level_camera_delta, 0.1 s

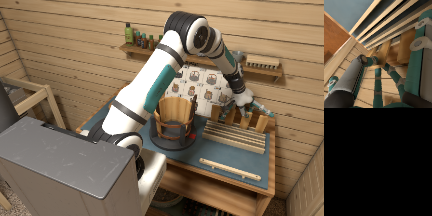R 408 663 821, 44 90 -1, 38 -18 91, 17, tips 0 -13 147, 113 -37 129, 10 13 147, -11 15 146, -113 -36 129. Base. Camera 819, -1 61 79, 100 1 0

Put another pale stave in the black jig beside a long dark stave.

R500500500500500500495t500501500i500500500m499500500r502496501l501500501 B500500500
